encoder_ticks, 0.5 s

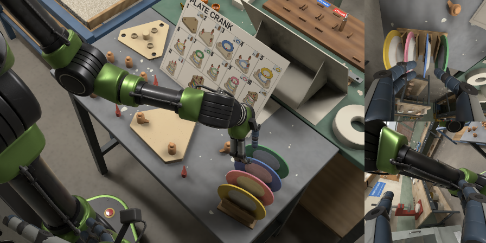R joints 57 8 128 20 115 -14, 122 -346 1420, -52 79 -32, 55 2 -84, 126, tips 0 -75 146, 12 74 147, -12 74 147. L joints -41 24 72 -36 -70 -90, 590 -154 1040, 21 -31 -93, 80 60 -2, 35, tips 0 26 145, 12 -26 147, -12 -25 147. Torso joints 835. Base. Camera 228 -602 2019, 19 51 -84, 94 -35 0
2699,2144,3504,2272,3353,1892,126,0,-75,146,12,74,147,-12,74,147,1586,2321,2868,1641,1251,1027,35,0,26,145,12,-26,147,-12,-25,147,835,0,0,2048

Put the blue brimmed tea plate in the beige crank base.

2699,2145,3503,2273,3353,1892,126,0,-75,146,12,74,147,-12,74,147,1581,2333,2822,1621,1277,1062,28,0,24,146,12,-22,147,-12,-22,147,835,0,0,2048
